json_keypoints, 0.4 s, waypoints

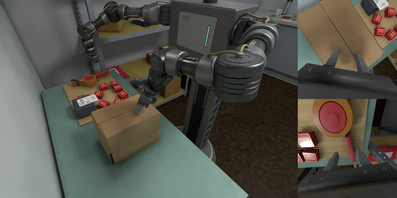R 431 -660 111, -12 -1 -99, 10 -99 0, 55. L 507 36 208, 31 -36 -88, -76 -65 0, 49. Base. Camera 797 508 695, -47 -63 -62, -79 61 -2
{"right": {"points": [445.4, -658.8, 230.1, 427.5, -622.6, 111.0, 435.0, -697.2, 110.8]}, "left": {"points": [469.0, 79.3, 313.7, 480.1, 13.1, 208.3, 533.0, 57.9, 208.5]}, "base": [0.0, 0.0, 0.000]}

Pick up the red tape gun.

{"right": {"points": [453.5, -664.9, 205.0, 435.4, -628.7, 86.0, 442.9, -703.3, 85.8]}, "left": {"points": [469.8, 79.1, 306.7, 479.5, 13.6, 200.6, 533.2, 59.0, 200.9]}, "base": [0.0, 0.0, -0.001]}
